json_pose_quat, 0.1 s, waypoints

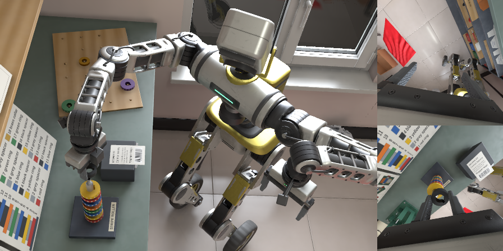R 558 -95 257, -1 -1 -100, -97 -24 1, 39. L 260 338 285, 0 0 -100, 0 -100 0, 110. Base. Camera 917 488 1323, -50 -37 -78, -69 72 9
{"right": {"position": [0.558, -0.095, 0.257], "rotation": [0.006, 0.788, -0.616, -0.001], "gripper": 0.039}, "left": {"position": [0.260, 0.338, 0.285], "rotation": [0.001, -1.000, -0.001, 0.000], "gripper": 0.110}, "base": [0.000, 0.000, 0.000]}

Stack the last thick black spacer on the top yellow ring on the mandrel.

{"right": {"position": [0.570, -0.079, 0.253], "rotation": [0.003, 0.779, -0.627, 0.000], "gripper": 0.000}, "left": {"rotation": [0.000, -1.000, -0.001, 0.000]}}
